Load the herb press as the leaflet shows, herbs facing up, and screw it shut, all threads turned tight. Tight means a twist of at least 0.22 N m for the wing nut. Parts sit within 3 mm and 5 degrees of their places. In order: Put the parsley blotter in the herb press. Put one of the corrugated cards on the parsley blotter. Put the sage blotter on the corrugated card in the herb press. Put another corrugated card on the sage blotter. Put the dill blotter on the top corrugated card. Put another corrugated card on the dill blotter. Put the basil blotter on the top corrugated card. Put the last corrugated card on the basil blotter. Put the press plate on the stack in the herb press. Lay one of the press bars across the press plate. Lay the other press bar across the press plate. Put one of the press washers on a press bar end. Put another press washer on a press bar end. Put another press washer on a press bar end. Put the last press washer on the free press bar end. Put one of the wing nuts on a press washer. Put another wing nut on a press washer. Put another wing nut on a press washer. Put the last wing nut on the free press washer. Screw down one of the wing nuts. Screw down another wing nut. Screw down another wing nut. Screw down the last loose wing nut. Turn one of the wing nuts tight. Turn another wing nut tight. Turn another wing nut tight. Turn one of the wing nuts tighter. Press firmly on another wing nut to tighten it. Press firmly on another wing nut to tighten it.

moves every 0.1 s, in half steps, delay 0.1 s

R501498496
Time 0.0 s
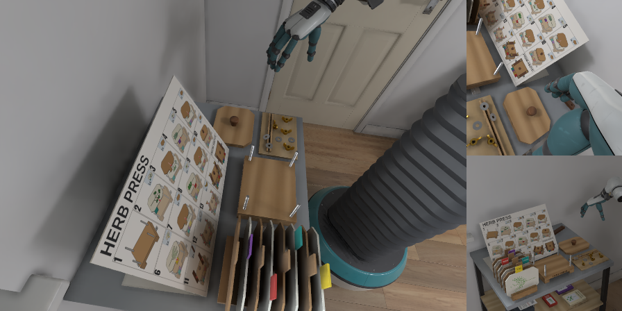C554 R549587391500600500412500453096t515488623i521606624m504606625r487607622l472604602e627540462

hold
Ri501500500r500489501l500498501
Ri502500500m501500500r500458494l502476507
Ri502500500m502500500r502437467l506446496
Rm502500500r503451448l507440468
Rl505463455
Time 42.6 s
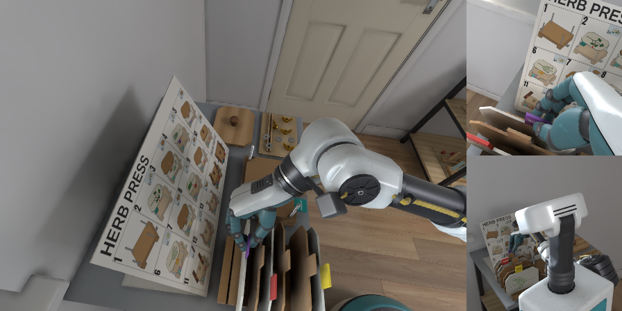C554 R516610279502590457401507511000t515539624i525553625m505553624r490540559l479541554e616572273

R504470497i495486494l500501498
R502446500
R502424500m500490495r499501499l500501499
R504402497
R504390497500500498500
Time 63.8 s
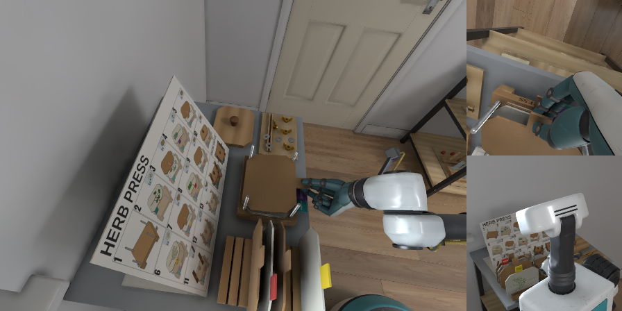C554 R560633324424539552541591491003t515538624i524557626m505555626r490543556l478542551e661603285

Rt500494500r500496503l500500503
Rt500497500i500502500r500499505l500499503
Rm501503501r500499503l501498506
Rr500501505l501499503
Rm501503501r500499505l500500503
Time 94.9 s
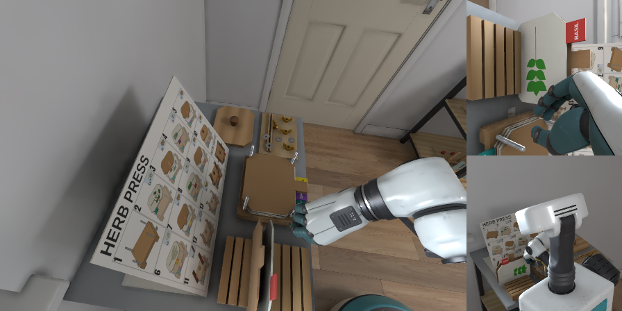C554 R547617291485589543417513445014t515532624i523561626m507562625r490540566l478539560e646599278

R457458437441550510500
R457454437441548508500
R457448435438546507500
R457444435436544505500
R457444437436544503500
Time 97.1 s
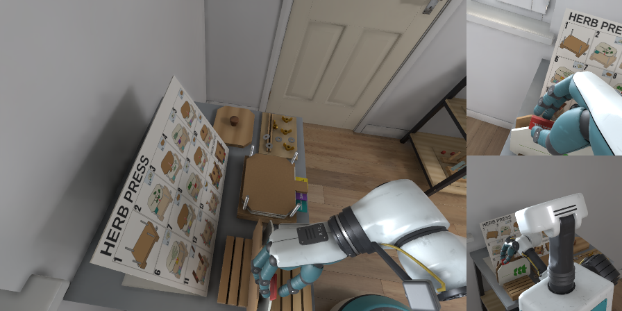C554 R526609261480590460403487520014t515532624i523561626m507562625r490540566l478539560e635596265

hold
hold
Rt500504500i500494499m500495500
hold
Ri500494500m500495500
Rt500503500i500496500m500495500
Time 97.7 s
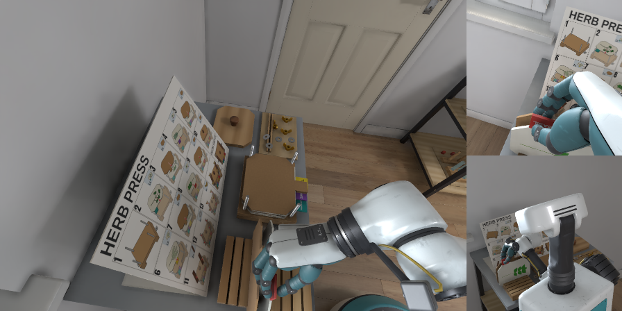C554 R526610261480590460403487520007t515535624i523556625m507558625r490540566l478539560e635596265

Rt500503500i500495500m500495500
Rt500502500i500497500m500495500
Rt501508497i499495498m499497498r500500499l501500499
Rt502519492i498491495m499493495r500500497l501500497
Rt503526488i497488494m499490493
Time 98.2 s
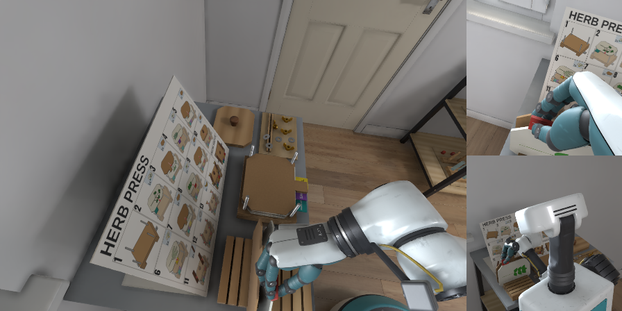C554 R527610261480590460403487520001t515537624i524552626m507553626r490540566l479539560e635596265

Rt503524489r500500497l501500497
Ri496487494m498489494r500500497l501500497
hold
Rr500500497l500500498
hold
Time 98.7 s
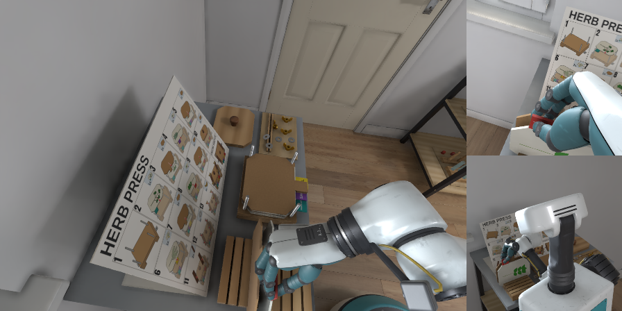C554 R526610261480590460403487520000t515539623i525552625m505553624r490540561l479539555e635596265

Rr500501497l500500498
R502494498
R502484498
R504470497t503524490r499501499l500501499
R510448497
R518430497
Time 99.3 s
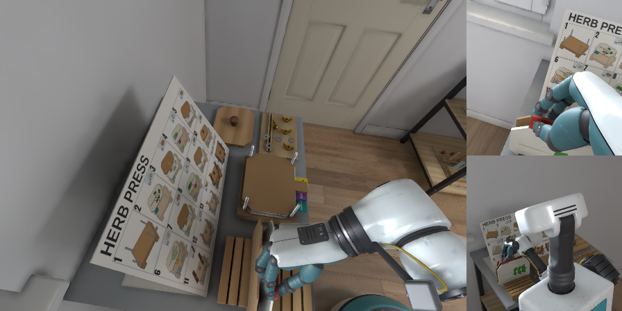C554 R527608261480590460403488520000t515539623i525552625m504552624r490541557l479540552e635596265

R538420497502498500500i495486494r500502499l500501499
R556422498506496501500
R564428509518488501500
R558438524530480500500
R547454544544472500500
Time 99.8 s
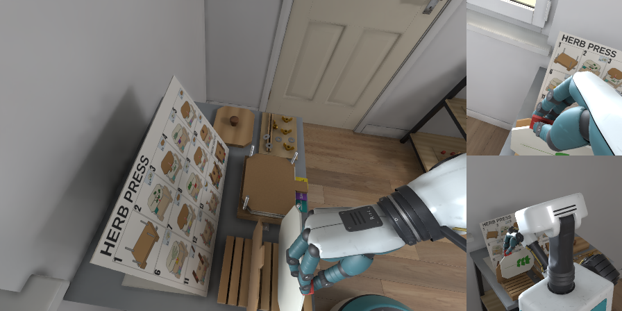C554 R536590261481591465402485516000t515539624i523552625m504552624r490543556l478541551e636595269

R534470558553466501500
R529488565557460500500
R527500565556460498500
R529510565558460496500
R529514565558458496500
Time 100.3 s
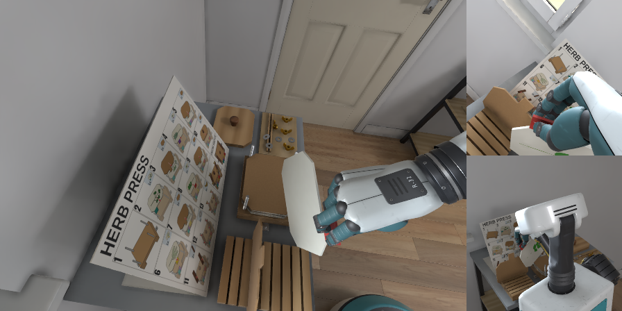C554 R545585277486599503403486480000t515539624i523552625m504552624r490543556l478541551e636592280

R529514565556456494500
R527514565553456492500
R525512563553456492500t502524489l500501500
R525512563555456490500
R525510561553456490500
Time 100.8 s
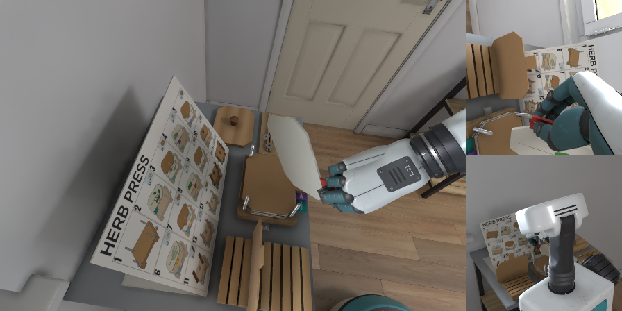C554 R552589296482588543418510444000t514539624i523552625m504553625r490543556l478541551e641590290

R523508559553454488500
R522506555551454487500
R522506555550454485500
R520504554550452483500
R517502552548452481500
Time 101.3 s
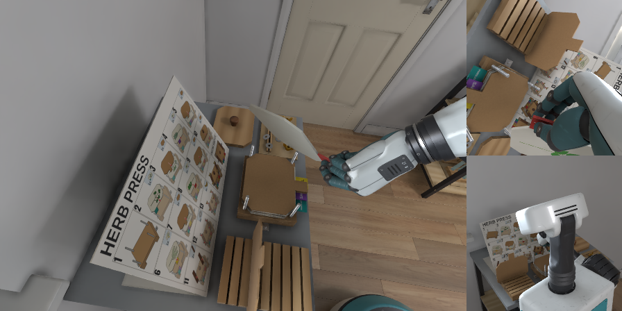C554 R557591313467565568448548429000t514539624i523552625m504553625r490543556l478542551e648589298

R517500548548452481500
R517498546548452481500
R516498542546452479500
R514496540545452477500
R513496537545452475500
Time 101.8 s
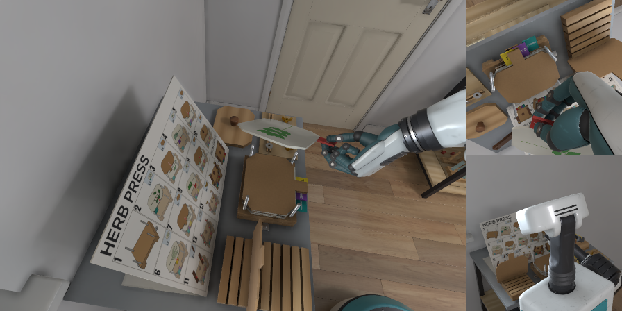C554 R560591326445542572487581443000t514539624i523551625m504553625r490543556l478542551e655586306

R513496535543452474500
R512496531541454474500
R510496527537458475500
R507494519528468482500
R505496509518478487500
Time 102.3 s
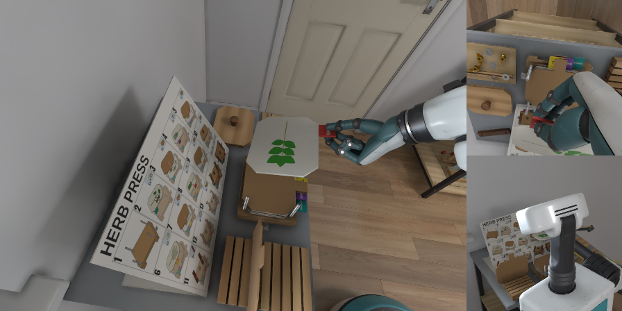C554 R562591334426532559524595479000t514539624i523551625m504553625r490543556l478542551e661582312

R503496504
R502496500504496497500
hold
hold
R500496498500500500500
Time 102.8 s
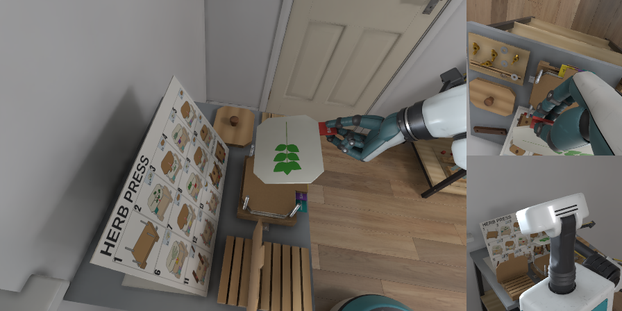C554 R563591336422532553532594490000t513539624i523551625m504553625r490543556l478542551e662581313

hold
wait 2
R500512498
R500528498498500500500
R500552500496502501500
R500568502494502503500
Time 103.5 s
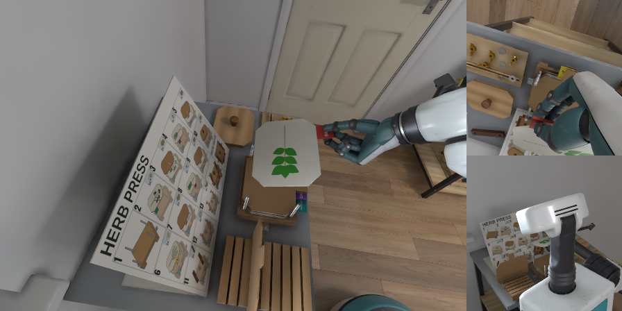C554 R562595336422533553532594489000t513539624i523551625m504553625r490543556l478542551e662582312

R500578500494502503500
R500574500
R500566498498500502500
R502562498501500504500
R504558497
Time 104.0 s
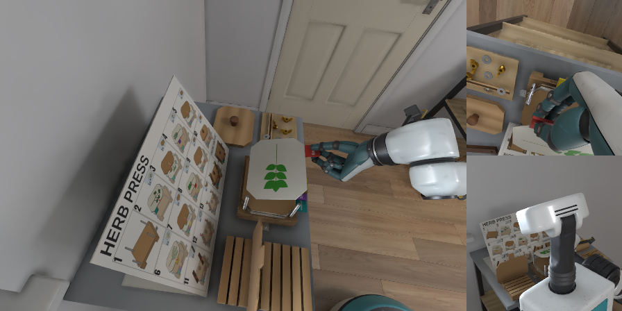C554 R562614337422533553530594485000t513539624i523551625m504553625r490543556l478542551e666590306

R504556497501500504500
R502550498i497486493
R502544498
R502532498499500494500
R502524498498500488500i501488495
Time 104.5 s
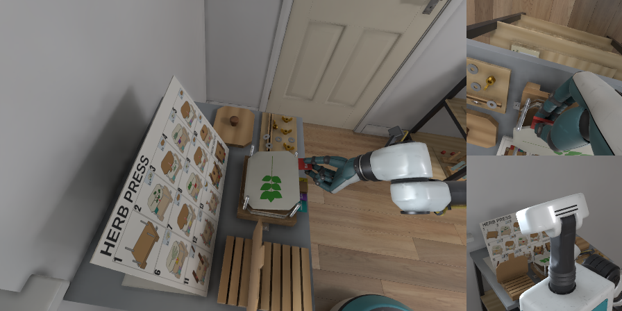C554 R562628337422532553529595486000t512539623i519551625m504553625r490543556l478542551e668595301

R502512498498500484500
R502508498498500486500i500486494
R502502498499500492500t503523490i497484493
hold
hold
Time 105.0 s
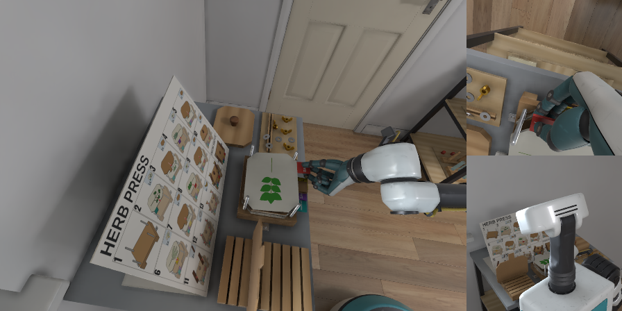C554 R563632337425540553538591484000t514539623i522552626m504553625r490543556l478542551e664596298

Rt502518493i498487494m501490495
Rt500506498i500496498m501497499
Rt500499500i500501500m500501500
Rt500497500i499503500m499503500
Rt500495500i499505500m499505500
Rt500494500i500508499m500506499r500498503l501498502
Rt501497501i501506500m502505500r500498506l500499503
Ri501503500m501503501r500498506l500499504
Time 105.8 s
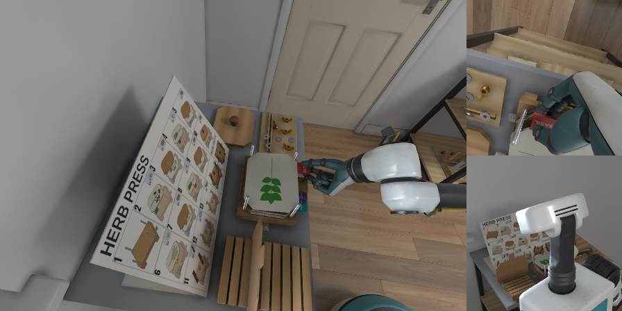C554 R563632337425540553538591484010t514534624i523559625m504558625r490542557l478542552e664596297

Rm501503501r500500502
Rm501503501r500500502l501498504
Rm502503501r500500502
Rm502503501l501499503
Rr500500502
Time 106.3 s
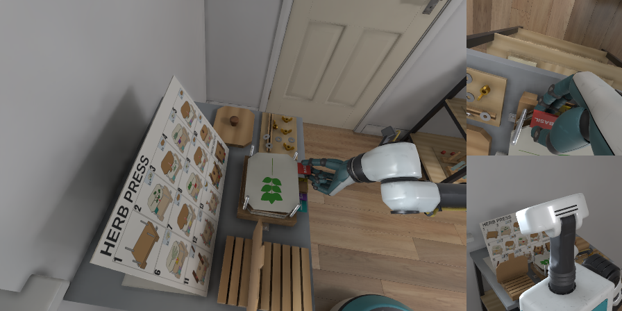C554 R563632337425540553538591484014t515533625i523562625m507561625r490541563l478539558e664596298

Rr500500502
R503496495m499499500l500500501
R508496497
R516494496
R524490497
R531480494500502500500
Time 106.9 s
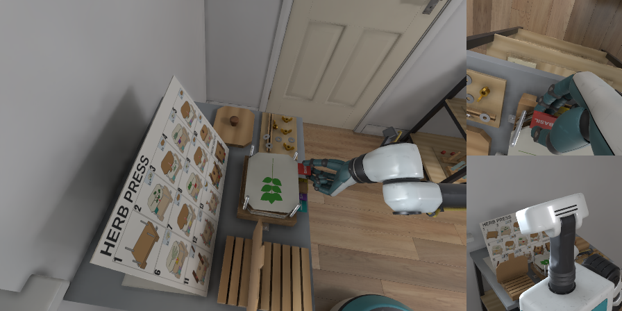C554 R564632336425540553538591484014t515533625i524562625m506561626r490541566l478539560e665596298

R535462493498504502500
R529452490493512505500
R516452488484526512500
R498466484475540520500
R481482482465550525500
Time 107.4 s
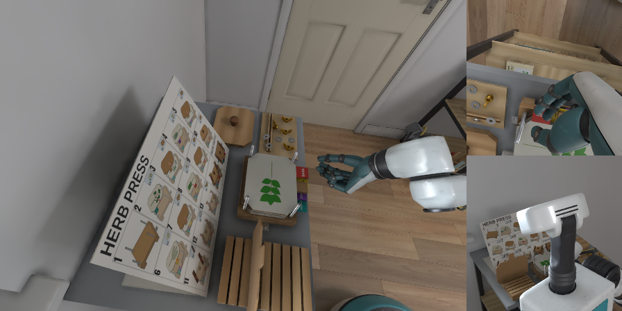C554 R571623335428540557532592476014t515533625i524562625m506561626r490541566l478539560e672591307

R471492478461556528500
R468496474458558528500
R467496468457558526500
R467494466455558525500
R464492461455558525500
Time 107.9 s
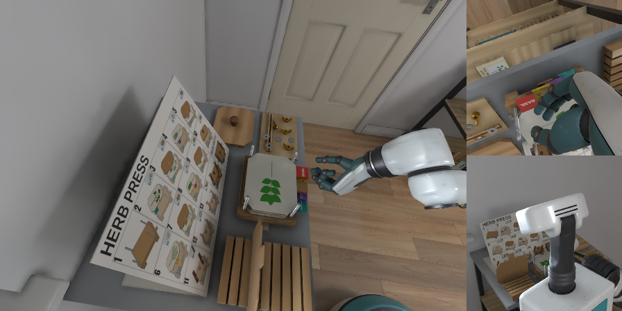C554 R565622330450549572491580440014t515533625i524562625m506561626r490541566l478539560e665593303

R462490459453556523500
R461488455452556521500
R459486451450556519500
R456484446448554519500
R454478444448554517500
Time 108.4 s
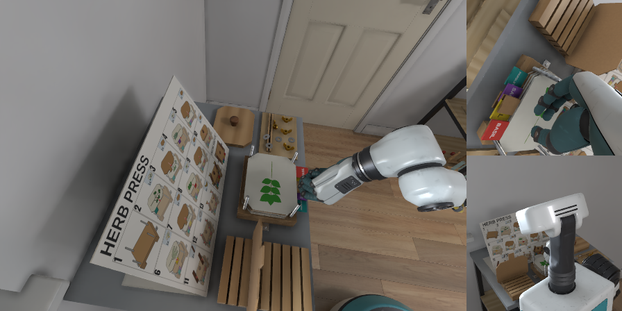C554 R556621319475571566444545430014t515533625i524562625m506561626r490541566l478539560e655594296

R453474440446554516500
R453470440445552514500
R451466436445550514500
R448460435443550512500
R448454433441548510500
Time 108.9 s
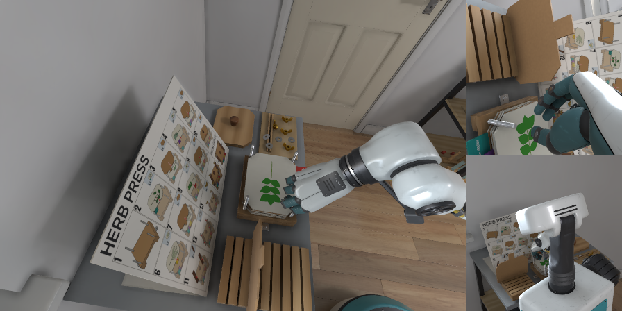C554 R544616303488593534412506452014t515533625i524562625m506561626r490541566l478539560e644593288

R446450431439548509500
R446444429438546507500
R447440429438544503500
R450444432440542502500
R457460441448536501500
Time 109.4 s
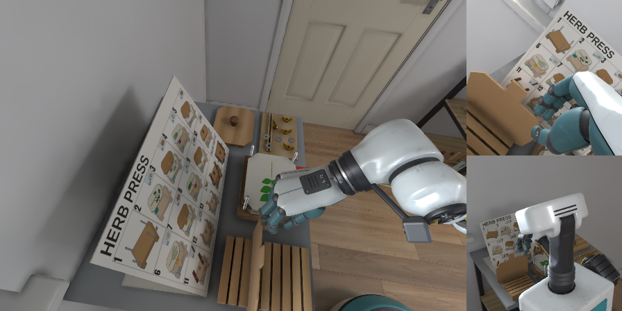C554 R530604284487598486401486495014t515533625i524562625m506561626r490541566l478539560e633589280

R470480456462526501500
R484498474478514501500
R494506489490506501500
R501506496496502501500
R502500498
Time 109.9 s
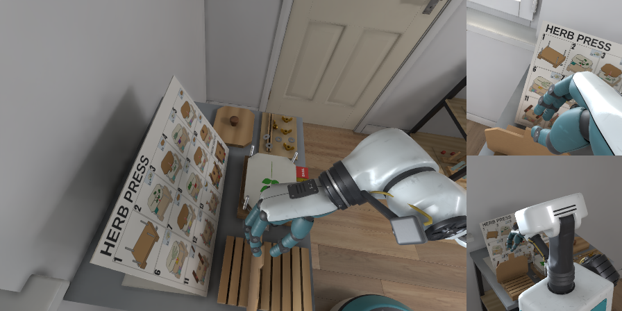C554 R522600274481590461402488519014t515533625i524562625m506561626r490541566l478539560e629588275

hold
hold
hold
R504508497
R504520497
R504534497
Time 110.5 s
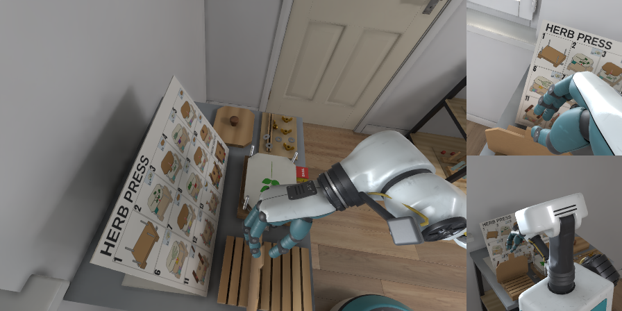C554 R522601274481590461403487519014t515533625i524562625m506561626r490541566l478539560e630589275

R504536497
R504532497500502500500
R504518497
R502506498
hold
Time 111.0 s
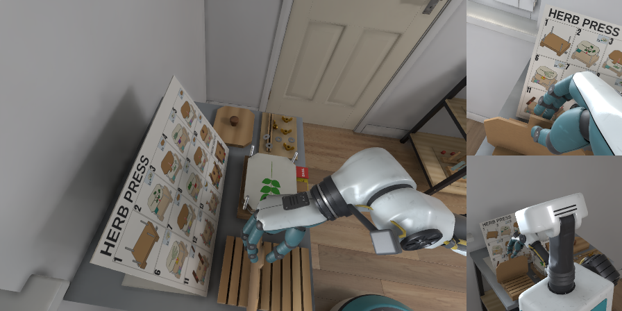C554 R523609274481590461403488519014t515533625i524562625m506561626r490541566l478539560e632591274

hold
hold
Rt500506500i500495500m500494500
hold
Rt500506500i500494500m500494500
Rt500505500i500494500m500494500
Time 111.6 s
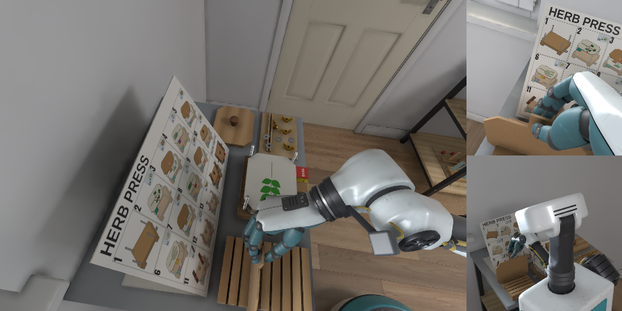C554 R522610274481590461403488520004t515538625i524557626m506556626r490541566l478539560e632591274

Ri500494500m500497499
Rt500506498i500498499m500497498
Rt501515494i499495497m499494496r500500498l501501498
Rt502522491i498492496m499490495r500500497
Rt503522490i497490495m499489494r500500497l501500497
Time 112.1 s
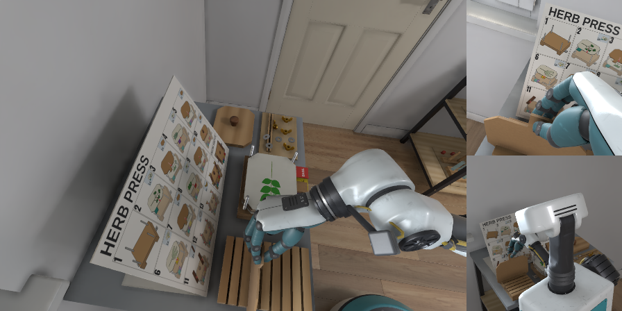C554 R522610274481590461403488520000t515540624i524554625m506554626r490541564l479539559e632591274

Rr500500497l500500497
Rr500500497
Rt503521491r500500497l500500498
Ri498490496r500500497l501501498
hold
Rr500501497l500501498
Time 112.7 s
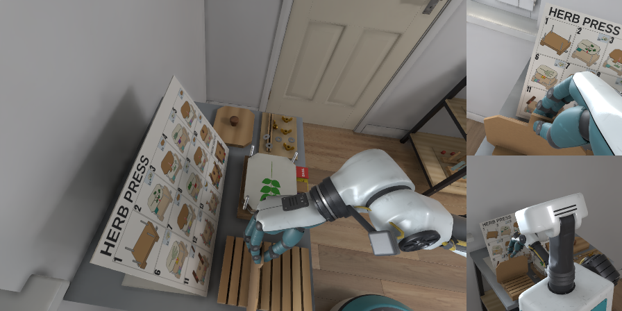C554 R522610274481590461403488519000t515541624i523554625m507554625r490540559l479540554e632591274

hold
hold
R504484497r499501499l500501499
R504470497
R508450499
R516436498
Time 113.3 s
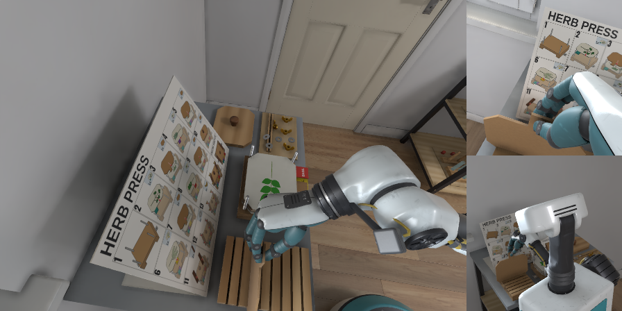C554 R523607274481590461403488520000t515541624i523554625m507554625r490542556l478542552e632591274

R534426495502498500500
R551424493504498499500
R563434499514492500500
R562446507524484501500
R549462521536474501500
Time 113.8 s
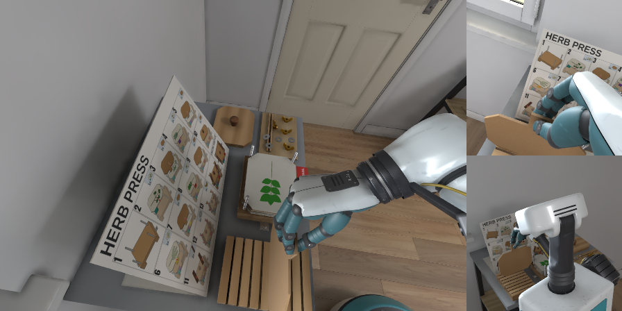C554 R533590274481592466402486515000t515541624i523554625m507554625r490542556l478542551e634591279

R537472531547468501500
R528478539553464501500
R526478539554462498500
R528476540554462498500
R528476540554462498500
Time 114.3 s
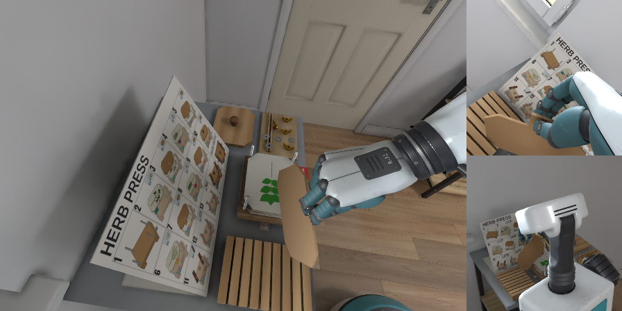C554 R542584284486599503403487480000t515541624i523554625m507554625r490542556l478542551e635588284

R528478540554460496500
R526480541552460495500
R526480541551458493500
R524480541551458493500
R524480539551458491500
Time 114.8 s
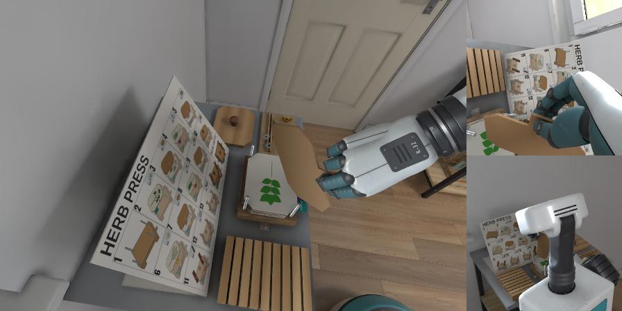C554 R548579297481589542417508445000t515541624i523554625m507554625r490542556l478542551e634586288

R524484539551458489500
R523486537551458489500
R521490537549458487500
R521492535548458485500
R521494533548456483500
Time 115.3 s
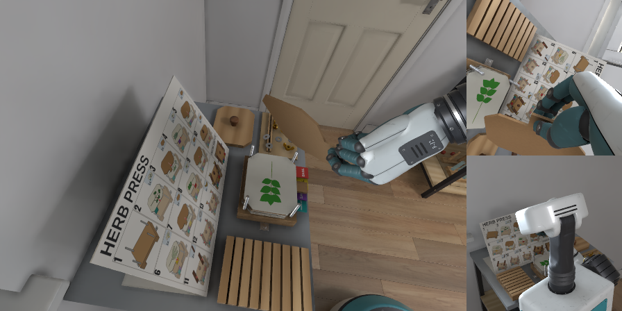C554 R553576308468567567443543430000t515541624i523554625m507554625r490542556l478542551e635585291

R521498531546456483500
R518500530546456481500
R518502528546456479500
R518506524546454479500
R518508524543456478500
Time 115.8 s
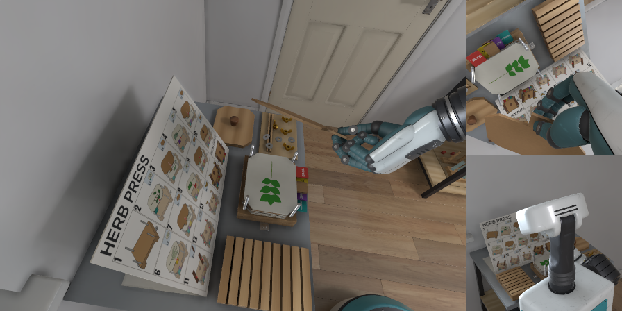C554 R556576317449544574480577440000t515541624i523554625m507554625r490542556l478542551e640586294

R517512522543456476500
R515514518543456476500
R514516516541456474500
R514518514539458474500
R514518512535460475500
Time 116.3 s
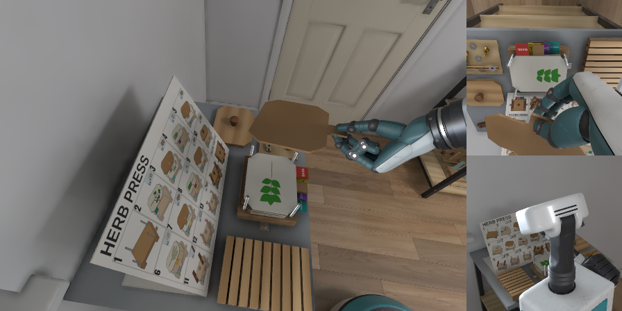C554 R559580322429532563517594472000t515541624i523554625m507554625r490542556l478542551e646588297

R511512509525470480500
R509506505516480488500
R504502499509490493500
R502500498506496497500
hold
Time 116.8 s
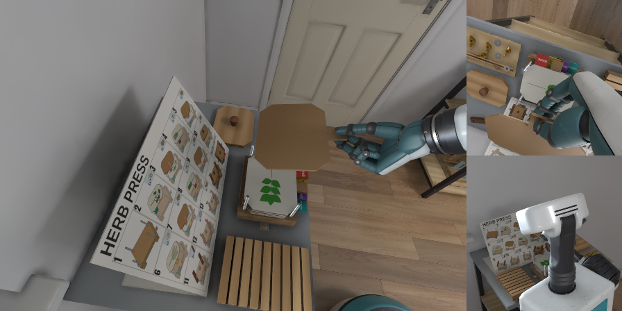C554 R561583324421531553533594493000t515541624i523554625m507554625r490542556l478542551e651590299

hold
hold
R500512498
R500530500498500498500
R498558500497500494500
R498578500497500492500
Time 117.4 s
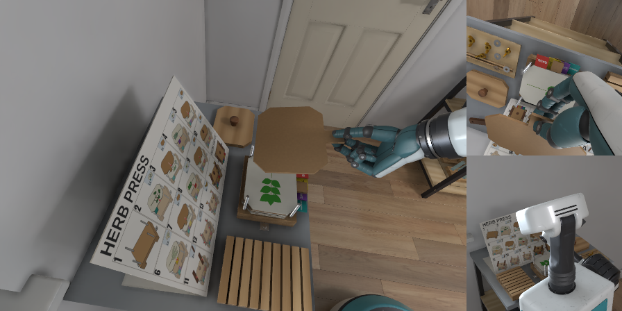C554 R561586324421532553534594494000t515541624i523554625m507554625r490542556l478542551e652591298

R498590498497500492500
R498590498499500494500
R500582500
R502574500
R502566498500500502500
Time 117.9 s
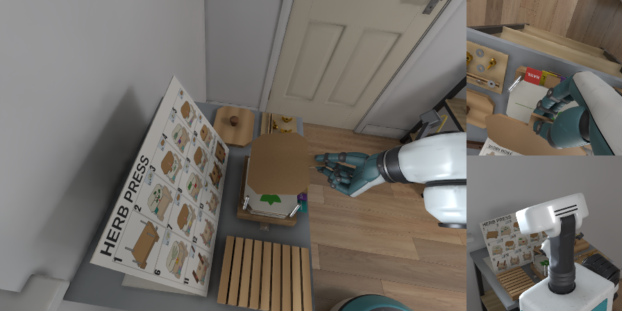C554 R560609324424537553539592492000t515541624i523554625m507554625r490542556l478542551e657597292

R502562498501500504500
R504558497501500506500
R504550497501498508500
R504540497501498504500
R504532497500500498500
